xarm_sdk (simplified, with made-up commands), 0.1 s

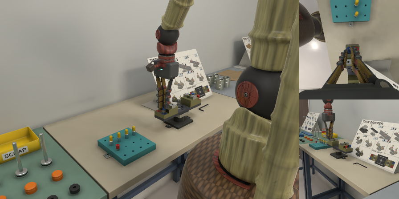R 428 -217 134, 1 0 -100, 98 -17 1, 11. Camera -35 507 504, 55 -74 -38, -80 -60 1
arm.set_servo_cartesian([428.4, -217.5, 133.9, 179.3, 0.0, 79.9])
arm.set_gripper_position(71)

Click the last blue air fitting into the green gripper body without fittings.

arm.set_servo_cartesian([426.8, -217.1, 133.2, 179.6, 0.1, 79.9])
arm.set_gripper_position(1)
